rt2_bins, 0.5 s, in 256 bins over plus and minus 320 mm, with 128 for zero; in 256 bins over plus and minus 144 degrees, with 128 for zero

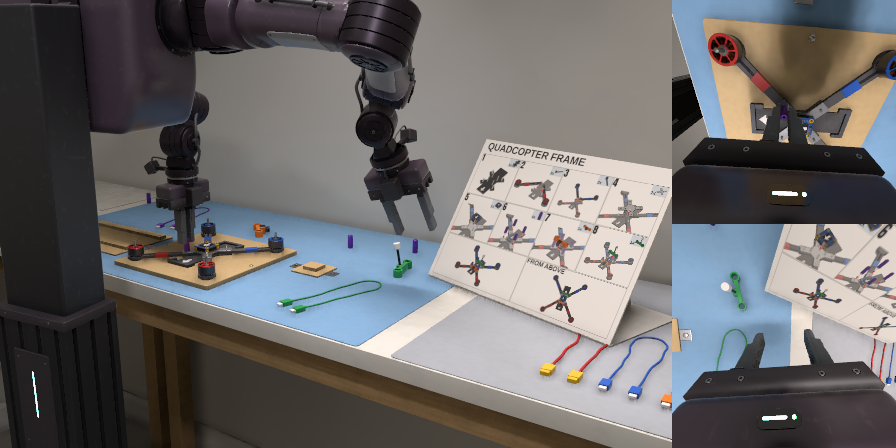R 337 -452 132, 29 -25 -92, -4 -97 25, 57. L 297 56 53, 0 0 -100, 99 -16 0, 10. Base. Camera -895 -925 494, 86 44 -26, 46 -89 -1

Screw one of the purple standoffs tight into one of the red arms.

0 128 128 128 128 128 128 123 128 128 128 128 128 73 254 128 128 128
